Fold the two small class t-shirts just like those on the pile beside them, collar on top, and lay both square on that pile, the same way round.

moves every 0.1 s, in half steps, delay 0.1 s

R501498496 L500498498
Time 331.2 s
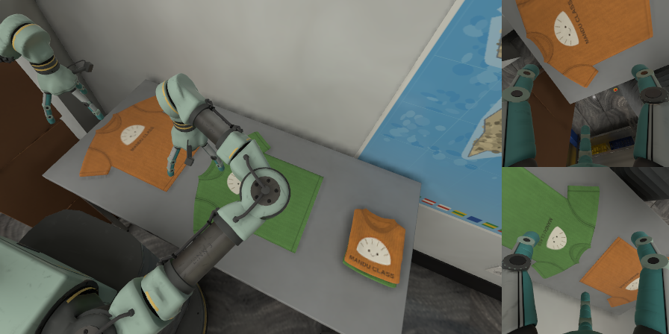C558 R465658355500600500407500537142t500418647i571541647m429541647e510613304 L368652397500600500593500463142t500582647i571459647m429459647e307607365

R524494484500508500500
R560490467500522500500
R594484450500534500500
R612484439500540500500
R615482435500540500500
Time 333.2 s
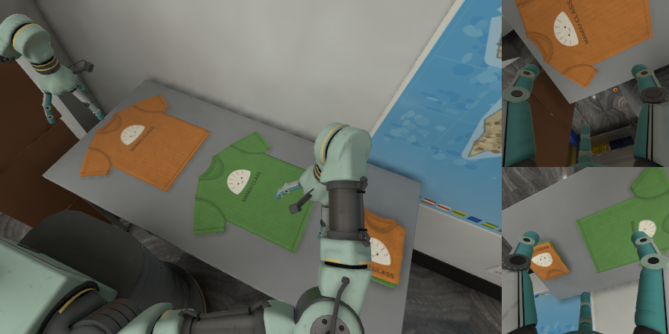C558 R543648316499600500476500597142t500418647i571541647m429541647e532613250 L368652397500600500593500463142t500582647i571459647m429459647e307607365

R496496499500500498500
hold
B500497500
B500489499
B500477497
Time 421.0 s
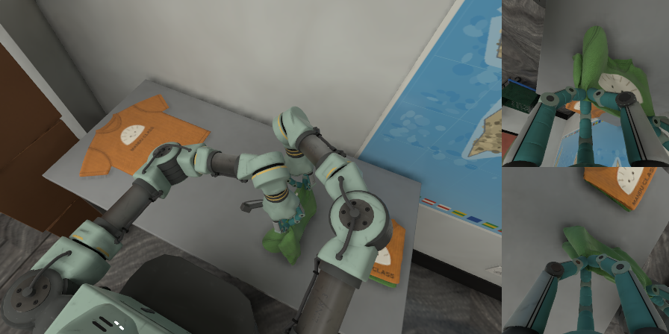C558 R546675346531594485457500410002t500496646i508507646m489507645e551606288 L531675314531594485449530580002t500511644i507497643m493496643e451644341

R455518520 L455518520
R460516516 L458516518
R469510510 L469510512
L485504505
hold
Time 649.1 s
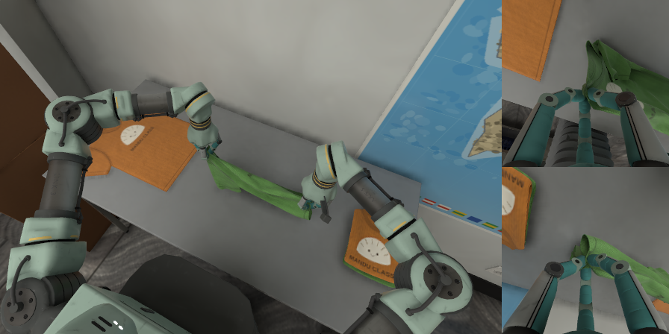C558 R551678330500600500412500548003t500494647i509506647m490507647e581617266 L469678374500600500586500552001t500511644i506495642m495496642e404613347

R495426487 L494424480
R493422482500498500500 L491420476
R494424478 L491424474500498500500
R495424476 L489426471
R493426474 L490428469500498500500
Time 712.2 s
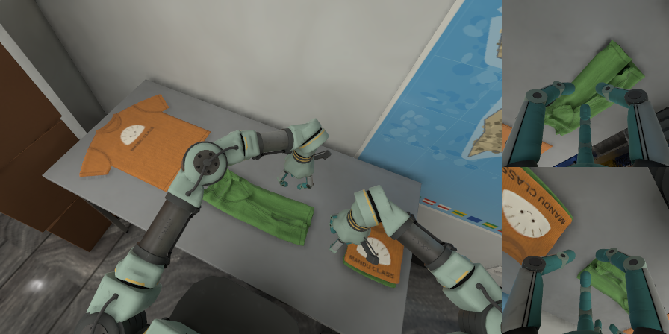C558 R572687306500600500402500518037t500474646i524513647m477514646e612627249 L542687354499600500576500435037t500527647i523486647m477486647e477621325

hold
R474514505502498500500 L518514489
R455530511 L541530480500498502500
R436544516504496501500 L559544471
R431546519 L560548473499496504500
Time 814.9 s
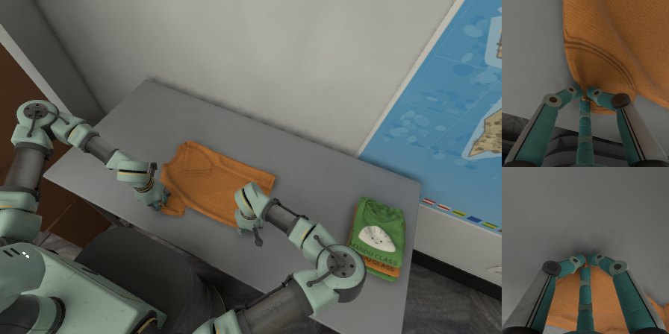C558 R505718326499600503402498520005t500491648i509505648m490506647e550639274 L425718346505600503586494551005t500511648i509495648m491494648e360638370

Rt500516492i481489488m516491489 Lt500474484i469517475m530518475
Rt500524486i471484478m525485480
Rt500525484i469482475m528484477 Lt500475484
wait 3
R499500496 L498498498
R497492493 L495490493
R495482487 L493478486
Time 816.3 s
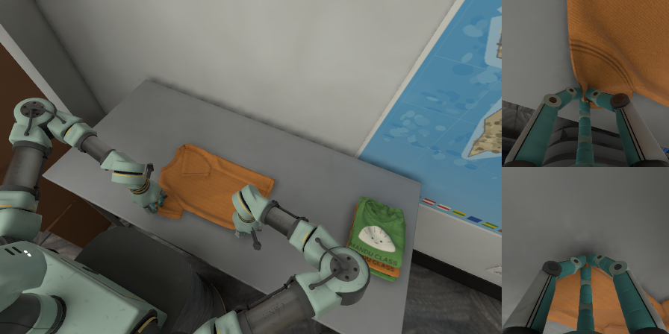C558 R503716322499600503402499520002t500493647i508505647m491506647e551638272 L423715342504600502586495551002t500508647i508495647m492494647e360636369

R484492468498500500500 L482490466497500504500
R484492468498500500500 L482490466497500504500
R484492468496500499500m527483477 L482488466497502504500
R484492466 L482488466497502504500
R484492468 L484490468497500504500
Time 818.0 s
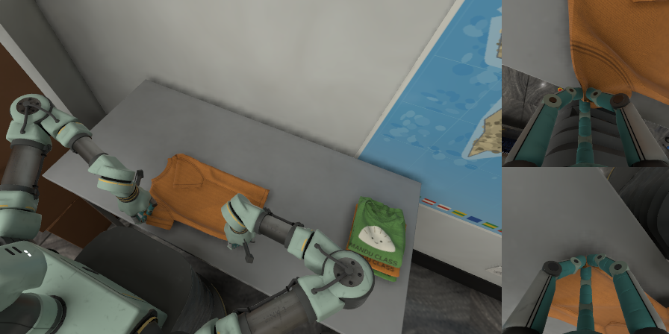C558 R498712311500600499402500520002t500493647i508505648m492506646e552635270 L418707332500600499586501551002t500508647i508495647m492494647e361631369

R505484513482500509500 L514452529489500506500
R507480516482500509500 L516456534489500506500
R507478518482500509500e485482524 L517458536489500506500
R508480520480500510500e485484525 L519462538489500506500
R510482522480500510500 L520466541489500504500
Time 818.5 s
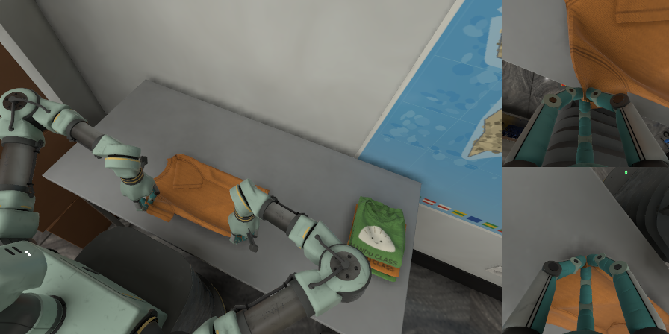C558 R500709314494599485402497520002t500493647i508505648m492506646e550634273 L421697338495600491586508550002t500508647i508495647m492494647e359625367

R512486523480500508500 L520472543489500504500
R509486524482500509500 L522474545489500504500
R512488523482500509500 L521478547489500506500
R511490525482500509500 L523482547489500506500
R511494525480500508500 L523488549489500506500
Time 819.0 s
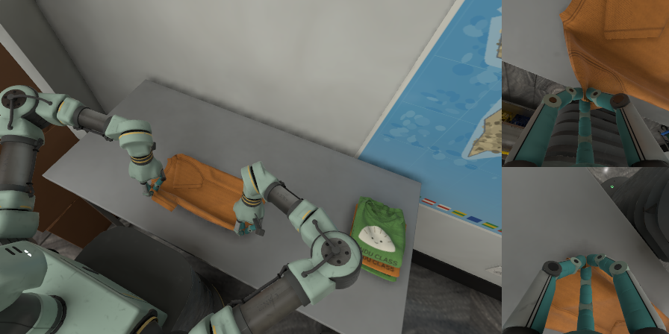C558 R502706319487595471403493521002t500493647i508505648m492506646e546632279 L425691347492598483586516549002t500508647i508495647m492494647e361623367

R511496525480500508500 L525492550489500506500
R511498525480500508500 L522498551491500504500
R511500525482500509500 L523502549491500506500
R511502525482500509500 L523506549491500504500
R511504525482500509500 L523510547489500506500
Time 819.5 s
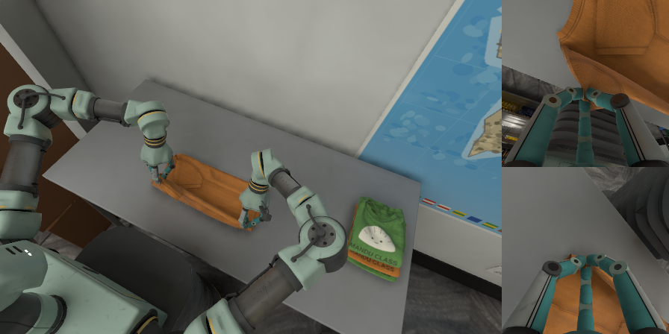C558 R504705324481588457403490522002t500493647i508505648m492506646e541632287 L430690358488596475585523548002t500508647i508495647m492494647e368623367

R512508523482500509500 L523514547489500504500
R510510522482500511500 L522518545489500506500
R510512522482500511500 L522522545489500506500
R508512520482500509500 L518524540491500506500
R505508513 L513518527
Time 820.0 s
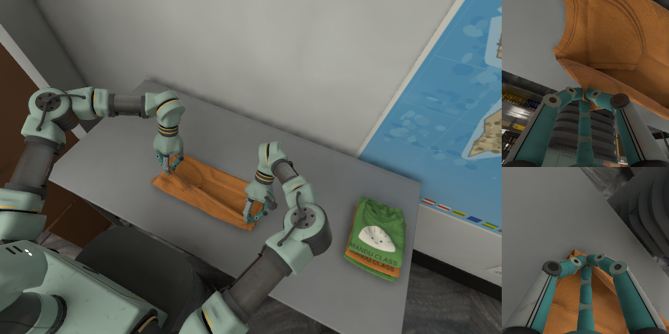C558 R507707329475580446404486524002t500493647i508505648m492506646e535636296 L435694368484593466584531545002t500508647i507495647m492494647e378626368

hold
R500498500498500500500 L500500502
hold
hold
R498498498
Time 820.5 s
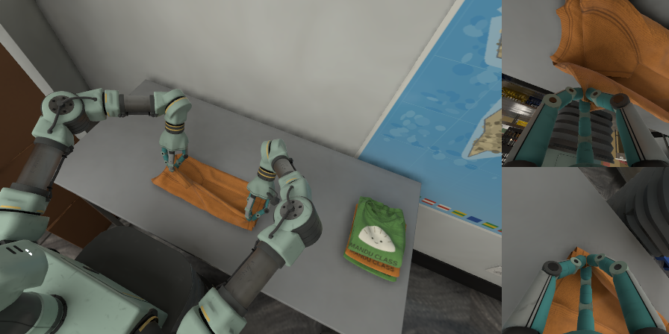C558 R508708331473576441404486525002t500493647i508506648m492506646e531638300 L437696372482592464583533544002t500508647i507495647m492494647e383628368

L498498498498500500500
hold
R497496495
hold
hold
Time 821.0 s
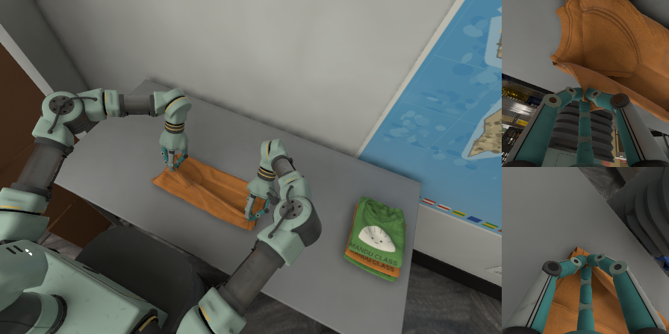C558 R508708331473576441404486525002t500493647i508506648m492506646e531638300 L437696372483591463583534544002t500508647i507495647m492494647e383628368

hold
R500502500498500502500 L503506505498500502500
R502504502495500503500 L505516513495500503500
R501506504493500505500 L509524518493500503500
R503506507493500505500 L510526520491500502500
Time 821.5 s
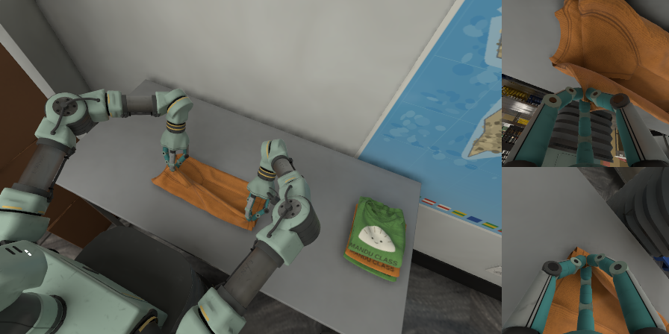C558 R508709331472575440404485525002t500493647i508506648m492506646e530638300 L438698374482590462583535544002t500508647i507495647m492494647e384629368

R503508505493500505500 L508524520491500504500
R503508505493500505500 L508524520491500504500
R501508504 L507524516493500505500
R501506504 L508526512495500503500
R499506504 L506526509496500501500
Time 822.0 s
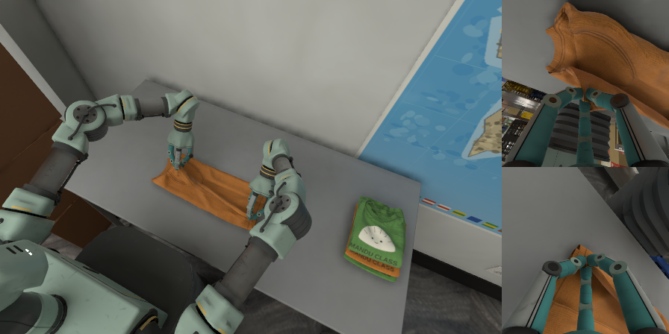C558 R509711333470571436405483526002t500493647i508506648m492506646e526642304 L440703378479587456582540541002t500508647i507495647m492494647e393634367

R502506502 L504528509496500501500
R502508502 L502526511495500503500
R502508502 L504526509495500503500
L503516507
hold
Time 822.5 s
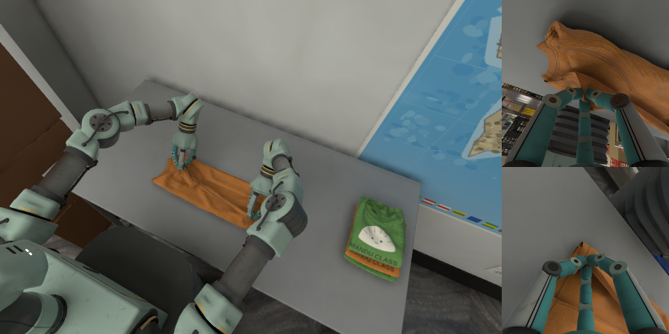C558 R509713335470571436405483526002t500493647i508506648m492506646e524644306 L441709381478585453581543540002t500508647i507495647m492494647e400640366

L496500497
hold
hold
hold
hold
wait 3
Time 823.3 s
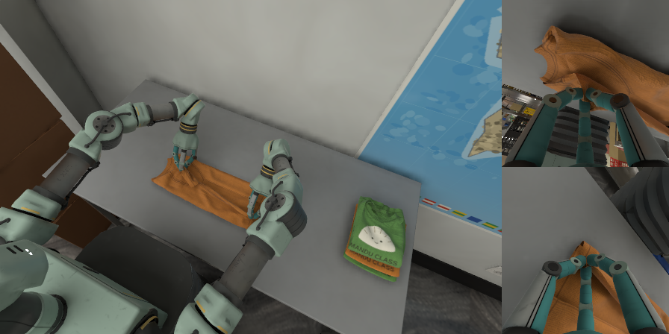C558 R509713335470571436405483526002t500493647i508506648m492506646e524644306 L441710381478585452581543540002t500508647i507495647m492494647e401642365

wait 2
R500496500t500521486i472483477m524485480 L498498500t500478486i474516478m527517478
Rt500507493i486491488m511492490 L500498502502500498500t500492493i488508489m513509489
R502494502t500488499i506503497m493503499 L502498502505500497500t500510499i507497498m494498498
R502494502t500482500i514508499m486507501 L502496502507500497500t500518500i515492500m486493500
R501494504t500480502i517510501m484510502 L502496502507500497500t500519501i517490502m484491501
R502494502t500488501i513507502m488507502 L501496504505500497500t500512501i512493502m488493501
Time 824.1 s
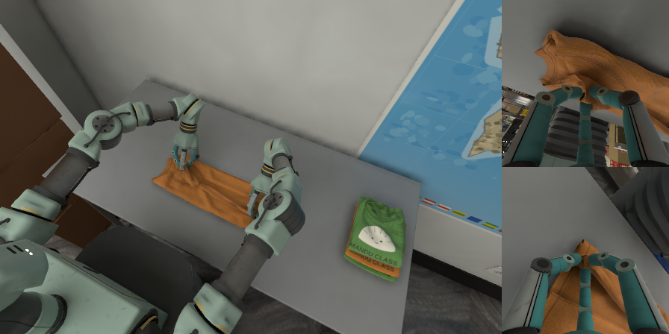C558 R510712336470571436405483526022t500480646i515509645m484509646e523644307 L442710382479586455581542541021t500521646i515491645m485491646e401641365

R500496502t500496501i505503501m496503501 L499496504505500497500t500503500m495497500
R502496502 L499496504505500497500i501500500m499500500
R500496502t500501500 L499496504507500497500
R501494504 L501496504507500497500t500499500
R503490507505500497500 L504494509509500496500
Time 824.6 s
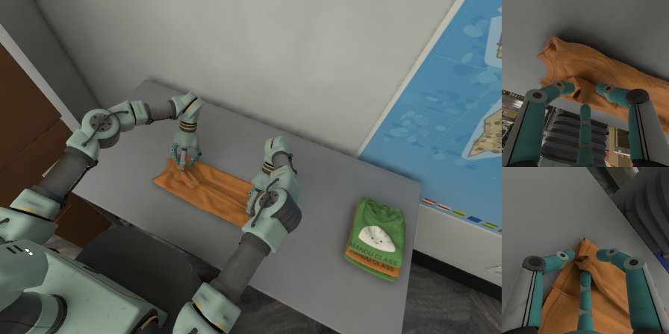C558 R511712337470571436405483526038t500473647i524514647m477514647e521645308 L442710384480589458582538542038t500527646i524487647m477487646e400641366

R504486511509500496500e500504500 L507492516514500493500
R505482513514500493500 L510488520518500491500
R507480514516500493500 L512486523520500490500
R507482514516500491500 L512486523520500490500
R505480513516500491500 L512484523520502490500
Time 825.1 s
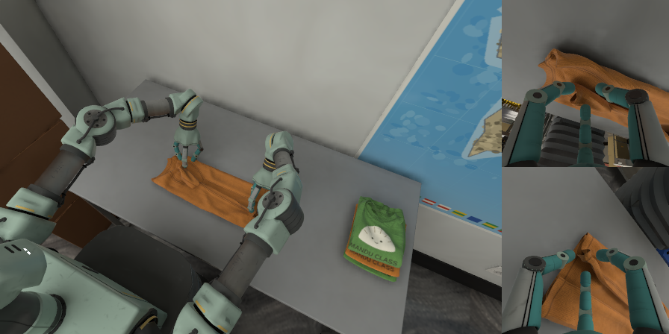C558 R512710341473577442404485525038t500473647i524514647m477514647e522643307 L445709388485593468584529546037t500526646i524487647m477487646e398638366

R501472506520500490500 L514474519518510489500
R496460501525500489500 L519464516516518489500
R493450496529500486500 L522456511515524487500
R491448494531502486500 L524452511515526487500
R489448494531502486500 L522452511517528487500
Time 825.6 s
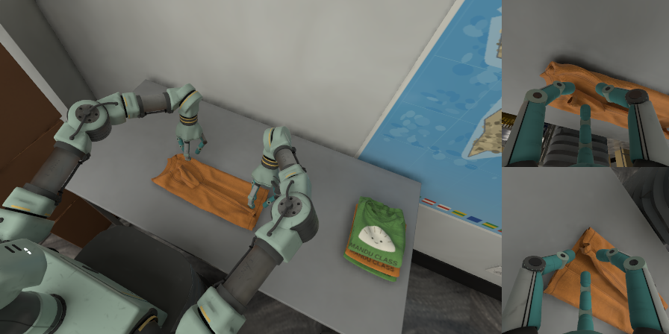C558 R512703343480587455403489522038t500473647i524514647m477514647e529636301 L449703393491598481590516540037t500526646i524487647m477487646e396633366

R487450493531500486500 L525452509517528487500
R474458489529498487500 L534458495513532488500
R461468482527496487500 L543466478508538489500
R448476475525496489500 L551470468507542493500
R444478472525496489500 L555472462507544493500
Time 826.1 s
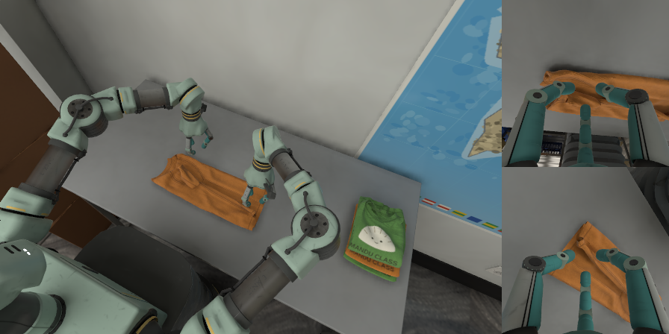C558 R508695341489596476402494520038t500473647i524514647m477514647e538628290 L456694393496600492598505519037t500526646i524487647m477487646e396627365

R444478472527496489500 L557470462507544493500
R444478472526496491500 L555472462507544493500
R444478474527496489500 L555472462507544493500
R448480475522496490500 L550474463507542495500
R463484482516498493500e497486495 L536480475505530497500
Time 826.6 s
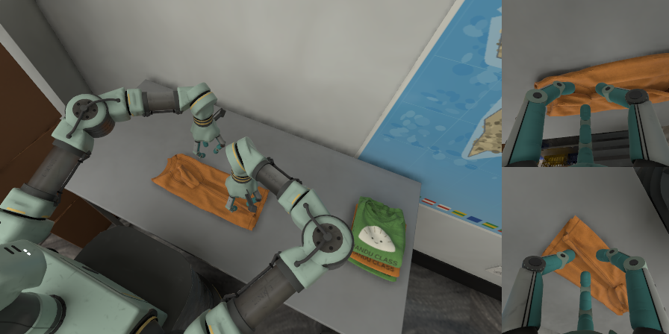C558 R497691336498600495401498516038t500473647i524514647m477514647e541625284 L469689386499600499599501486037t500526646i524487647m477487646e403623361

R480490490
L503496496500504498500
hold
hold
hold
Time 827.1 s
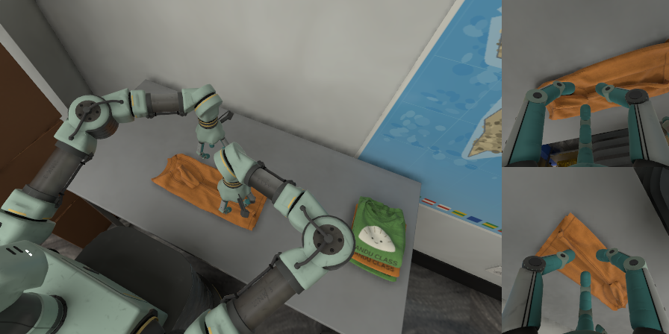C558 R494690335500600500401500515038t500473647i524514647m477514647e541623284 L472687384500600500597500476037t500526646i524487647m477487646e406622359

hold
L496498497
hold
L496498497
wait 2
B500496500
B501484500
B502468500
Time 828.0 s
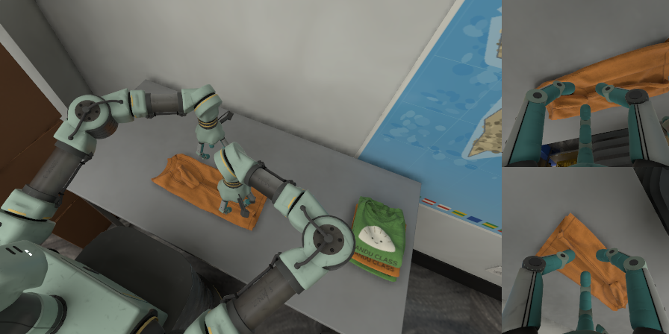C558 R494690335500600499401500515038t500473647i524514647m477514647e541623283 L472687383500600500597500476037t500526646i524487647m477487646e406622359

B503454500
B504446499
L506498493 B504446499
B503453499
B502468500
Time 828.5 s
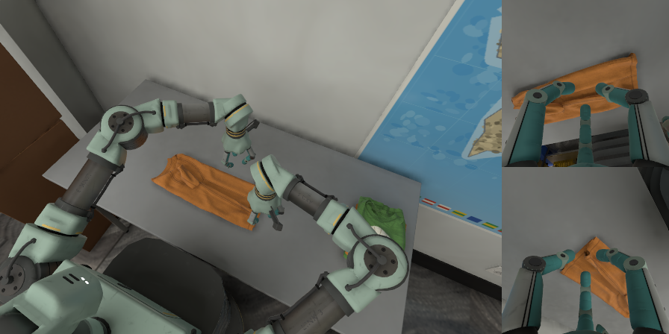C558 R517690326499600500401499516038t500473647i524514647m477514647e561623275 L496687374499600500597501476037t500526646i524487647m477487646e426622352

B501485500
hold
hold
hold
hold
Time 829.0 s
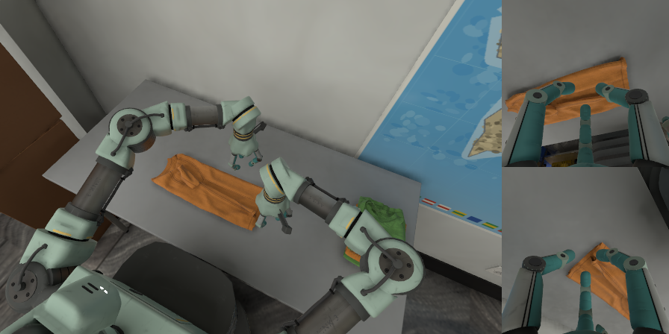C558 R520689324500600499401500515038t500473647i524514647m477514647e568623273 L499687373500600500597500476037t500526646i524487647m477487646e433622349

hold
hold
hold
hold
R482510500502500500500 L519514487500516500500
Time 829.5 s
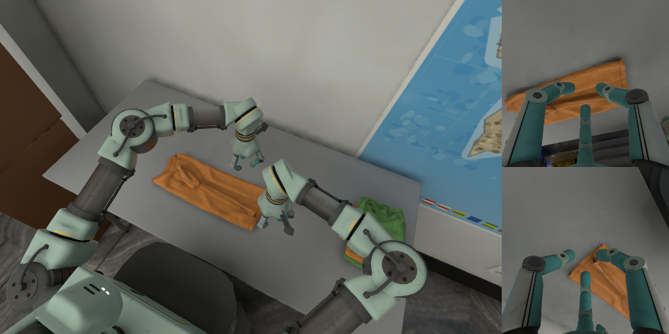C558 R522690324500600500401500516038t500473647i524514647m477514647e569623272 L501687372500600500597500476037t500526646i524487647m477487646e434622349

R471524500 L542530476498532502500
R459536502504498501500 L562544466497546504500
R459538502504498501500 L566546466497548504500
R454536503506498501500 L566546466500550502500
R457536502 L562546468500546502500
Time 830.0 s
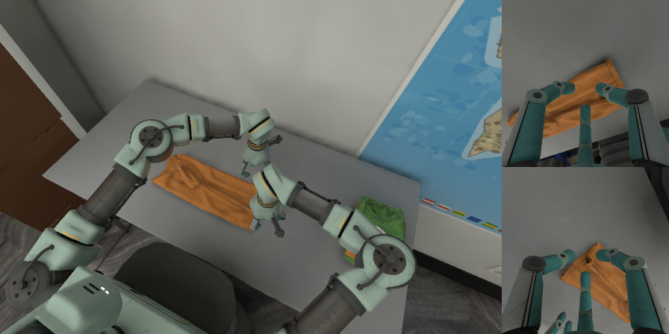C558 R516696324499600501401499515038t500473647i524514647m477514647e568627276 L511695368498600499588501453037t500526646i524487647m477487646e444627345

R462542505 L549550471500534502500
R469550504 L535552477
R476556507 L526556481
R478554508 L522552484
R485536505 L513536488
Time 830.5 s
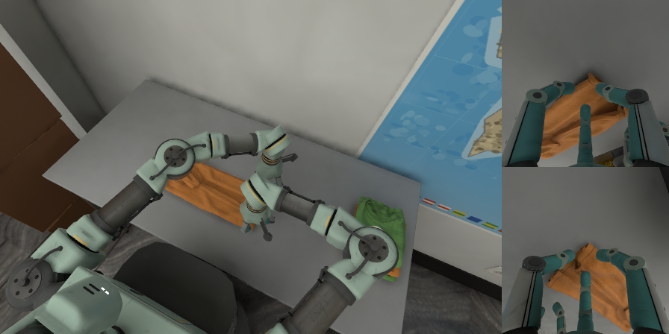C558 R509706326499600503401498515038t500473647i524514647m477514647e565633282 L521706363496600499578502437037t500526646i524487647m477487646e456636339

R492518500 L506518493
L498502498
hold
hold
hold
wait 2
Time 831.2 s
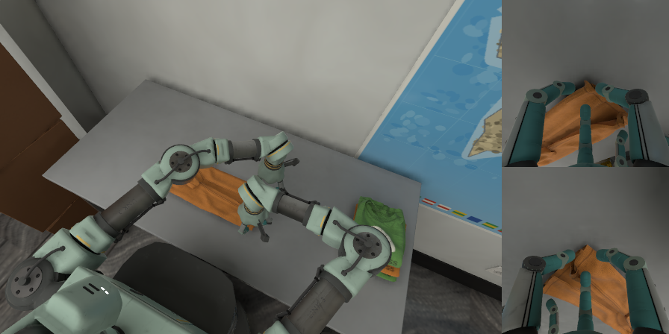C558 R508710326499600503401498515038t500473647i524514647m477514647e564637283 L522710362496600499578502437037t500526646i524487647m477487646e459640337

R498496502
hold
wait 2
R495512497 L495512495
R493528494 L493526493
R491542492500500498500 L494540491
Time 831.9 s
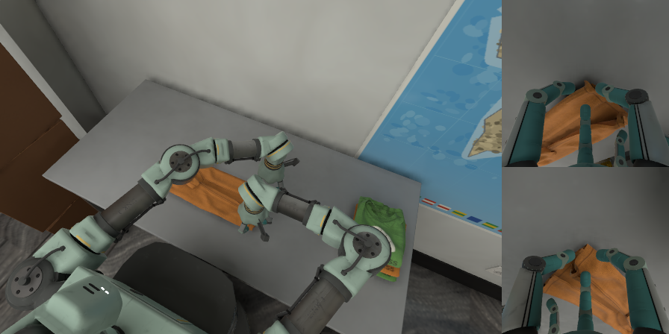C558 R508710326499600503401498515038t500473647i524514647m477514647e564637284 L522710362497600499578502437037t500526646i524487647m477487646e459640337

R493540494 L493540493500500498500
R493528494 L495528493
hold
R496502497502500500500
hold
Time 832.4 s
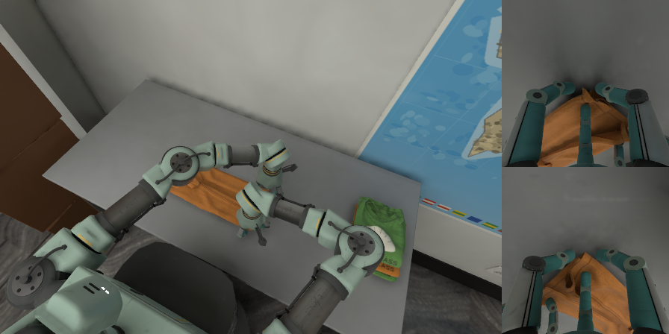C558 R507717325499600503401499515038t500473647i524514647m477514647e563642285 L522717361497600499578502437037t500526646i524487647m477487646e458644338

hold
R498496500
hold
R498498500
R498500500 L496500497
R498502500
R498504500 L496502497
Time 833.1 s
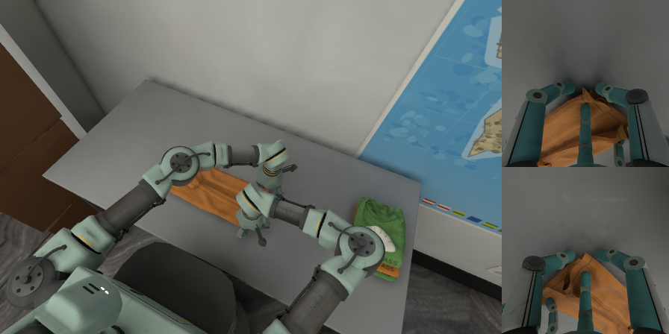C558 R507717325499600504401498515038t500473647i524514647m477514647e563642285 L522717360497600499578502437037t500526646i524487647m477487646e458644338

R498504500
R498504500m500499500 L494500499
R498504498 L496500499
R498504498 L496502499m500500501
Rm499500500
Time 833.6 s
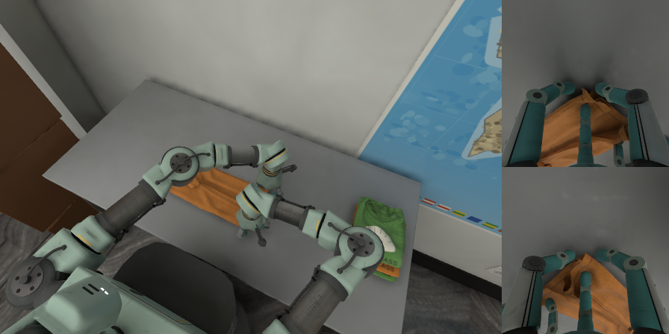C558 R506718326499600504401498515037t500473647i524514647m478513646e563643285 L522718360497600499578502437037t500526646i524487647m477487646e458644338

R498502498 L496502497
Lm499499501
Ri499499500
hold
Rm499500501 Lm498499501
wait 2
Rt500505500i495497500m503498501 L496502499t500495500i495502500m503502501
R498502500 Lm504502500
Rt500505500m504498500 L494502499t500495500i495502500m504502500
R498504502t500505500i495497500m504498500 L495502497t500495500i495503500m504503500
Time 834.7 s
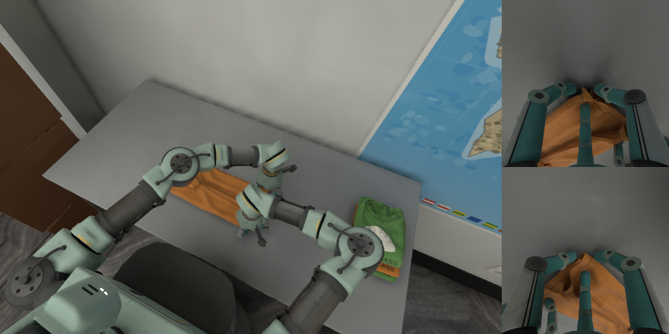C558 R506718326499600505401498515031t500477647i520511647m479512646e563643285 L521718360497600499578502437030t500523646i521488647m480488646e458645338

Rt500505500i495497500m504498500 L495502497t500495500i495503500m504502500
R498502502t500505500m504498500 L495502497t500495500i495503500
Rt500505500i495497500 L495502497t500495500i495503500m503502501
R498502502t500505500i495497500m503498501 L494502499t500495500i495503500m503502501
Rt500505500i495497500m503498501 L494500499t500495500i495503500
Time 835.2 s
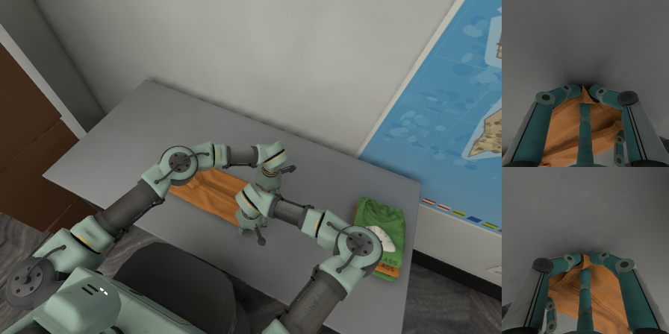C558 R506718326499600505401498515018t500484647i514508647m483509646e563643285 L521718360497600499578502438017t500516647i514492647m485491646e457644339

R498504502t500505500i495497500m503498501 L494502499t500495500i495503499m503503500
Rt500506499i494497499m504498500 L494502499t500495500i495503499m504503500
R498504502t500506499i494496499m500501500 L494502499t500495500i495503499
Rt500506500i493496499m499501500 L494502499t500495500i495503500m499500501
R498502502 L495502497t500494499i494503499m499499500
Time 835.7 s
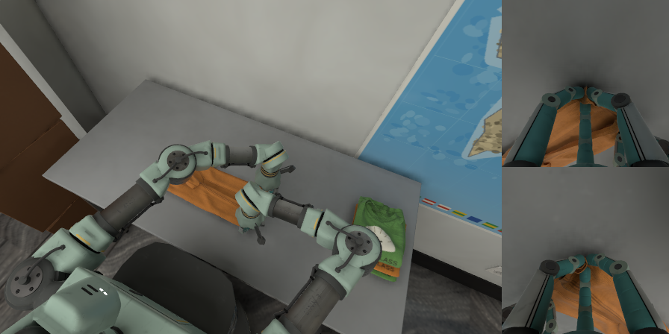C558 R506718327499600505401498515007t500491647i508505648m486507646e562643286 L520718360497600499578502438006t500509647i509495647m488493646e456644340

Rt500504498i494496497m503499499 Lt500498499i493504499
Rt500514492i482489488m516491492 Lt500490494i487508492m510506495
Rt500522486i472483478m526486484 L496502499t500481489i477514483m521513488
Rt500525483i469481473m527485481 Lt500474483i469519473m529517479
L496500499i470519473
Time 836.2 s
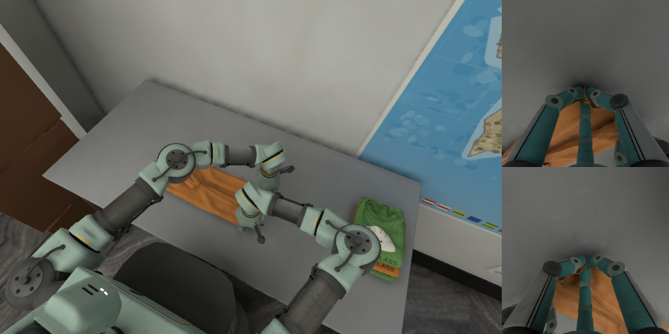C558 R506718327499600504401498515002t500493647i507504648m490505645e562643286 L520718359497600499578502437003t500508647i507495648m490494646e455643340

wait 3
R496480501 L494480501498498500500
R489460504500500498500 L489460504
R482440507 L482442507
R476436507 L478438508498500500500
R474436507500500498500 L474438509
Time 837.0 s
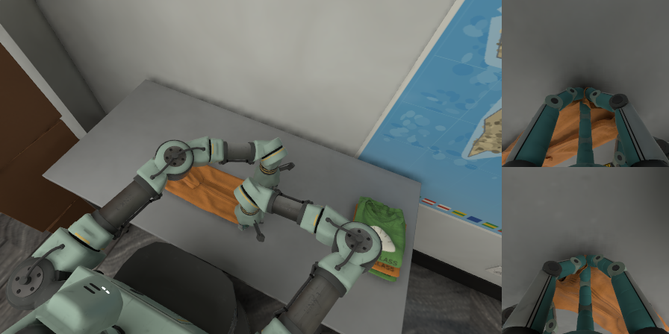C558 R505714328499600504401499515001t500493647i506504648m490505645e561640287 L519713360497600498579501438002t500508647i507495648m490494646e454640341

R471440511 L471440511498500500500
R469442512500500498500 L469442512498500500500
R467446514500500498500 L467444514
R463446513 L464448515496500499500
R460448514500500498500 L462448517
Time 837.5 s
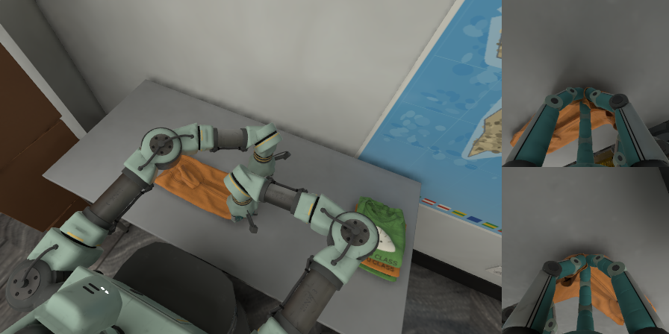C558 R499701331501600504401500515001t500493647i506504648m490505645e556632290 L513701363497600497578500438002t500508647i507495648m490494646e448632344

R460448514 L460450516
R460452514500500498500 L462452515498500500500
R471466511 L471466511
hold
hold
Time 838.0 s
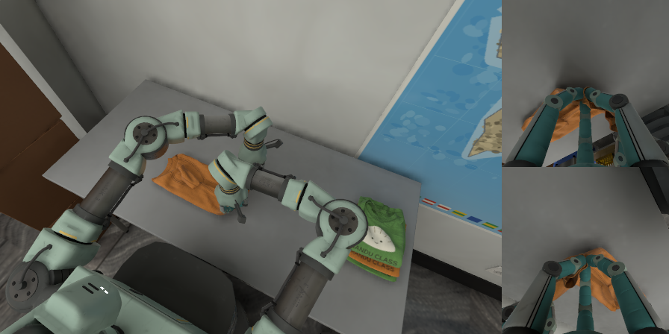C558 R491691334502600504401501515001t500493647i506504648m490505645e549625294 L506691366498600495579498438002t500508647i507495648m490494646e440625347

L498498498
hold
hold
hold
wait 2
B500505500
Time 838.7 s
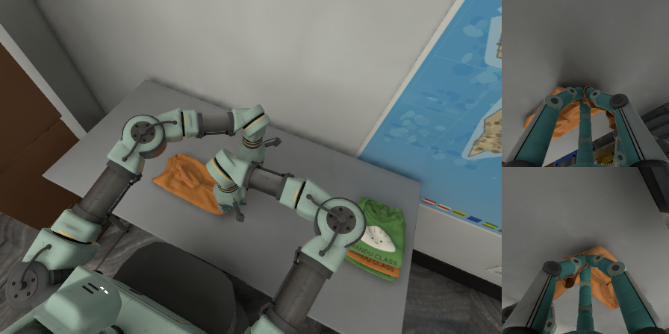C558 R491691334502600504401501515001t500493647i506504648m490505645e549625294 L505691367498600495579498438002t500508647i507495648m490494646e440625347

B500516500
B500531500
B500545500
B500556500
B500563500
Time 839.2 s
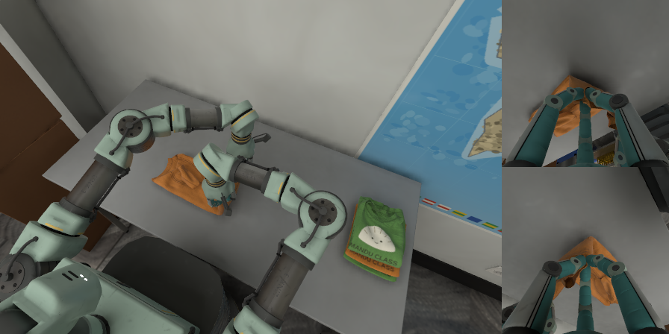C558 R479691339502600505401501515001t500493647i506504648m490505645e539625299 L494691372497600495579499438002t500508647i507495648m490494646e430625351

B500567500
B500567500
B500563500
B500556500
B500547501
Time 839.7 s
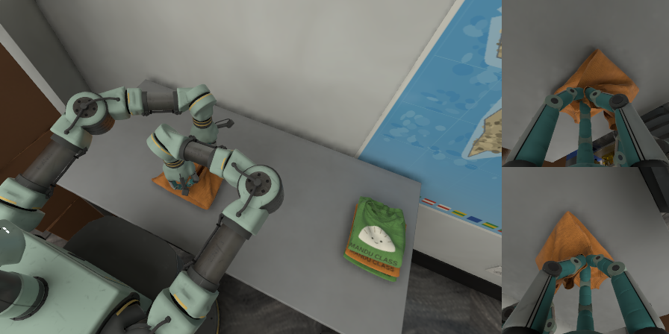C558 R450691354502600504401501515001t500493647i506504648m490505645e510625312 L464691386498600495579498438002t500508647i507495648m490494646e401625365

B500535501
B500520500
hold
hold
hold
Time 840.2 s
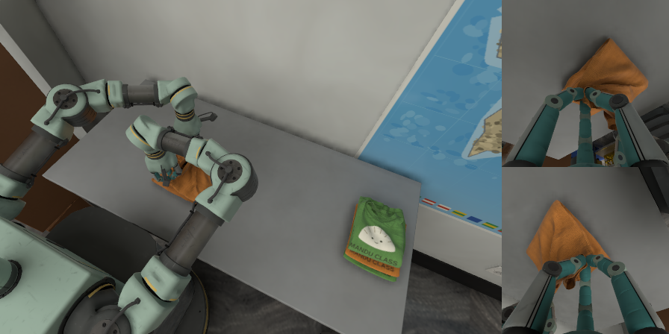C558 R438691359502600504401502515001t500493647i506504648m490505645e497625318 L453691391498600494579498438002t500508647i507495648m490494646e388625371

hold
hold
hold
hold
hold
